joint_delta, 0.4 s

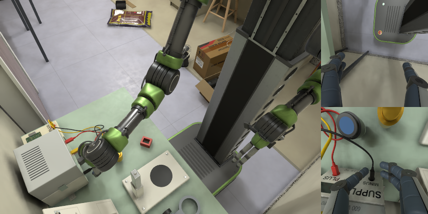R joints -22 27 65 -45 -95 -80, 626 -96 56, 11 -6 -99, -19 98 -8, 25, tips 0 -22 146, 12 20 147, -12 20 147. L joints 1 -58 141 0 -112 -1, 94 221 72, 20 0 -98, -98 0 -20, 126, tips 0 75 145, 12 -74 147, -12 -74 147. Torso joints 634. Base. Camera 624 283 873, -38 -46 -81, -81 59 4

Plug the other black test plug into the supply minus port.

R473410780484362463499t500500500i500500500m500500500 L499500500501500501500 B500500500
